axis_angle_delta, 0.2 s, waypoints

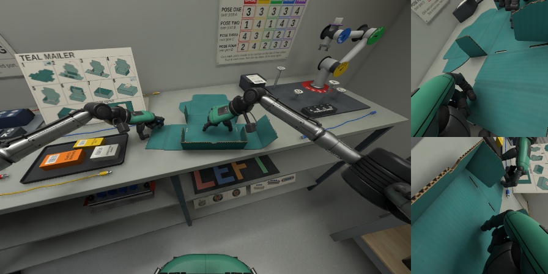R 600 -46 14, 33 2 -95, 0 100 2, 72, tips 14 -15 121, 15 101 125, 6 43 74, -10 40 65, -21 39 59. L 591 223 1, 12 -11 -99, -72 68 -16, 30, tips 16 -16 107, 16 -79 107, 6 -43 75, -9 -40 66, -22 -39 59. Base. Head 0 36. Camera 157 1 415, 70 0 -71, 0 -100 0

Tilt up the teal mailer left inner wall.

right position: -0.1 -0.1 -2.0; rotation: -0.54 0.76 0.36 1.7; gripper: 5.7; thumb: 0.4 0.7 0.2; index: 0.6 -0.9 0.2; middle: 0.0 0.0 0.0; ring: 0.0 0.0 0.0; little: 0.0 0.0 0.0
left position: 0.2 -0.9 -0.5; rotation: -0.77 0.52 0.37 0.6; gripper: 3.0; thumb: 0.5 -0.1 -0.1; index: 0.0 0.0 0.0; middle: 0.0 0.0 0.0; ring: 0.0 0.0 -0.1; little: 0.0 0.0 0.0
base: 0.0 0.0 0.0
